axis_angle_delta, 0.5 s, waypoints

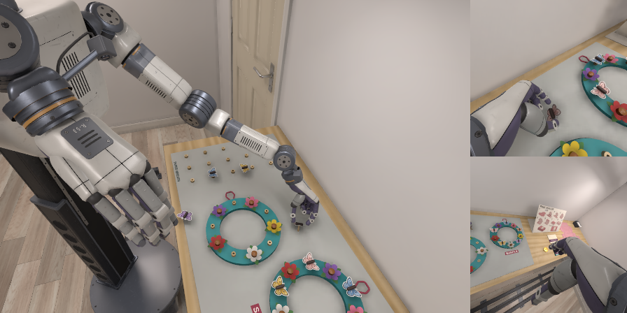R 451 -221 506, 0 0 -100, 98 -21 0, 96, tips 15 -12 123, 21 106 124, 4 106 125, -13 107 122, -28 104 102. L 709 154 46, -5 -55 -84, -94 -25 22, 22, tips 15 -21 125, 16 -72 126, 6 -44 74, -10 -40 66, -21 -39 59. Base. Camera 649 -390 800, -22 70 -68, 95 30 0

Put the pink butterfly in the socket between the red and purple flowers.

right position: 0.0 0.0 0.0
left position: -0.3 -0.1 -1.3; rotation: -0.25 0.52 0.82 0.7; gripper: 2.3; thumb: 0.1 0.1 0.0; index: 0.0 0.0 0.0; middle: 0.0 0.0 0.0; ring: 0.0 0.0 0.0; little: 0.0 0.0 0.0
base: 0.0 0.0 0.0
